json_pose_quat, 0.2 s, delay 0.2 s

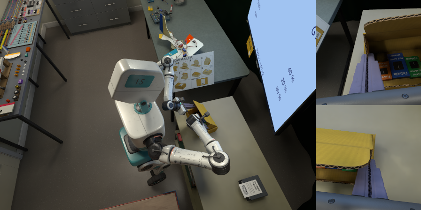R 433 -166 133, 50 -2 -86, -7 -100 -2, 2. L 439 25 131, 79 -2 -61, -2 -100 2, 2. Base. Camera -8 -513 1303, 16 49 -86, 91 -41 -7
{"right": {"position": [0.433, -0.166, 0.133], "rotation": [0.001, -0.965, 0.036, -0.261], "gripper": 0.002}, "left": {"position": [0.439, 0.025, 0.131], "rotation": [0.010, 0.898, -0.003, 0.440], "gripper": 0.002}, "base": [0.000, 0.000, 0.000]}

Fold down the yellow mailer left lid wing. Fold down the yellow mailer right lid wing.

{"right": {"position": [0.434, -0.166, 0.133], "rotation": [0.002, -0.965, 0.036, -0.259], "gripper": 0.020}, "left": {"position": [0.439, 0.025, 0.130], "rotation": [0.010, 0.899, -0.002, 0.437], "gripper": 0.000}}
